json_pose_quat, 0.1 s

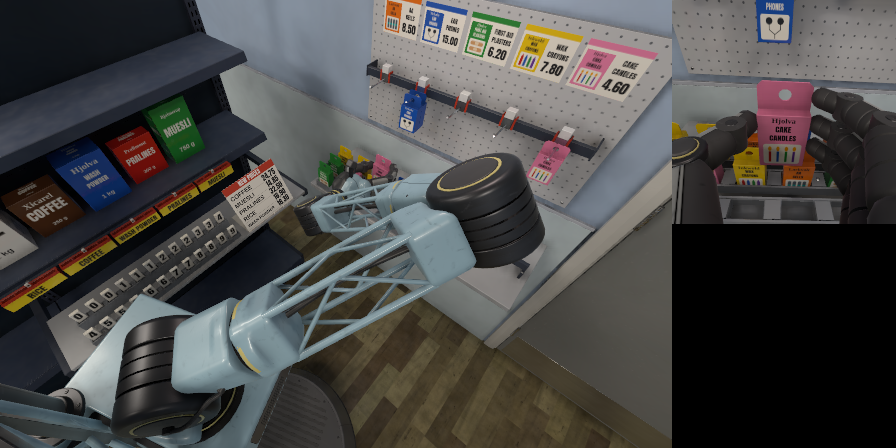R 750 -139 187, 92 -37 -15, -38 -93 0, 52, tips 0 -39 176, 30 36 178, 0 37 178, -30 37 178. Base. Camera 43 -285 835, 57 24 -78, 35 -94 -4
{"arm": {"position": [0.750, -0.139, 0.187], "rotation": [0.126, 0.743, -0.146, 0.641], "gripper": 0.052, "thumb": [0.000, -0.039, 0.176], "index": [0.030, 0.036, 0.178], "middle": [0.000, 0.037, 0.178], "ring": [-0.030, 0.037, 0.178]}, "base": [0.000, 0.000, 0.000]}

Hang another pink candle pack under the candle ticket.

{"arm": {"position": [0.738, -0.196, 0.207], "rotation": [0.126, 0.741, -0.146, 0.643], "gripper": 0.037, "thumb": [0.000, -0.034, 0.175], "index": [0.030, 0.033, 0.178], "middle": [0.000, 0.035, 0.177], "ring": [-0.030, 0.035, 0.178]}}
